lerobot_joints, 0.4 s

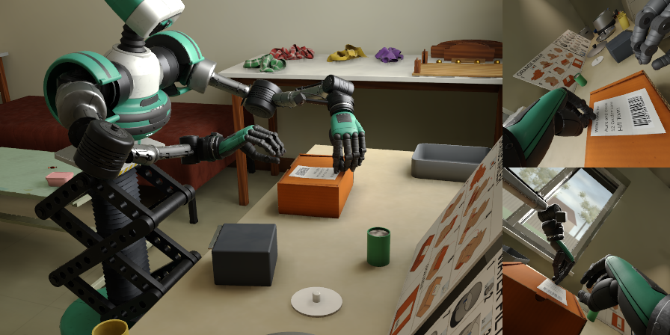R joints 93 47 -112 135 144 89 -74, 523 -64 874, 86 9 -51, 51 5 86, 11, tips 15 34 124, 21 61 125, 4 61 125, -13 62 122, -28 64 110. L joints 76 18 -46 70 78 -65 -34, 664 -6 834, 8 -21 -97, -39 89 -22, 0, tips 15 -56 118, 27 -50 125, 4 -44 121, -13 -51 122, -28 -53 109. Torso joints 138. Base. Camera 1001 -1266 1311, -39 86 -34, 92 40 -6
{"right_j1.pos": 93.0, "right_j2.pos": 47.0, "right_j3.pos": -112.4, "right_j4.pos": 134.6, "right_j5.pos": 143.9, "right_j6.pos": 88.9, "right_j7.pos": -74.2, "right_grip.pos": 12, "right_thumb_x.pos": 15.2, "right_thumb_y.pos": 34.4, "right_thumb_z.pos": 123.7, "right_index_x.pos": 20.9, "right_index_y.pos": 60.9, "right_index_z.pos": 125.2, "right_middle_x.pos": 4.2, "right_middle_y.pos": 60.6, "right_middle_z.pos": 124.6, "right_ring_x.pos": -12.8, "right_ring_y.pos": 61.6, "right_ring_z.pos": 121.7, "right_little_x.pos": -28.1, "right_little_y.pos": 63.7, "right_little_z.pos": 109.6, "left_j1.pos": 76.2, "left_j2.pos": 18.4, "left_j3.pos": -46.5, "left_j4.pos": 69.5, "left_j5.pos": 77.7, "left_j6.pos": -64.7, "left_j7.pos": -34.2, "left_grip.pos": 0, "left_thumb_x.pos": 14.9, "left_thumb_y.pos": -55.9, "left_thumb_z.pos": 118.1, "left_index_x.pos": 26.6, "left_index_y.pos": -50.4, "left_index_z.pos": 125.0, "left_middle_x.pos": 4.0, "left_middle_y.pos": -44.0, "left_middle_z.pos": 120.7, "left_ring_x.pos": -12.6, "left_ring_y.pos": -51.2, "left_ring_z.pos": 121.8, "left_little_x.pos": -27.6, "left_little_y.pos": -52.6, "left_little_z.pos": 109.0, "t1.pos": 138.2, "forward.pos": 0.0, "left.pos": 0.0, "turn_left.pos": 0.0}

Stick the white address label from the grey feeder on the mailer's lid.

{"right_j1.pos": 95.6, "right_j2.pos": 56.2, "right_j3.pos": -113.9, "right_j4.pos": 141.0, "right_j5.pos": 142.9, "right_j6.pos": 85.8, "right_j7.pos": -74.2, "right_grip.pos": 14, "right_thumb_x.pos": 14.6, "right_thumb_y.pos": 33.1, "right_thumb_z.pos": 124.3, "right_index_x.pos": 20.9, "right_index_y.pos": 60.7, "right_index_z.pos": 125.2, "right_middle_x.pos": 4.2, "right_middle_y.pos": 60.8, "right_middle_z.pos": 124.7, "right_ring_x.pos": -12.1, "right_ring_y.pos": 60.7, "right_ring_z.pos": 121.0, "right_little_x.pos": -28.0, "right_little_y.pos": 63.7, "right_little_z.pos": 109.5, "left_j1.pos": 76.9, "left_j2.pos": 18.4, "left_j3.pos": -46.5, "left_j4.pos": 69.7, "left_j5.pos": 77.4, "left_j6.pos": -65.5, "left_j7.pos": -33.4, "left_grip.pos": 0, "left_thumb_x.pos": 8.7, "left_thumb_y.pos": -44.5, "left_thumb_z.pos": 122.1, "left_index_x.pos": 27.6, "left_index_y.pos": -53.0, "left_index_z.pos": 125.9, "left_middle_x.pos": 2.9, "left_middle_y.pos": -50.2, "left_middle_z.pos": 124.3, "left_ring_x.pos": -12.6, "left_ring_y.pos": -51.4, "left_ring_z.pos": 121.8, "left_little_x.pos": -27.5, "left_little_y.pos": -53.1, "left_little_z.pos": 109.0, "t1.pos": 137.3, "forward.pos": 0.1, "left.pos": 0.0, "turn_left.pos": 0.0}
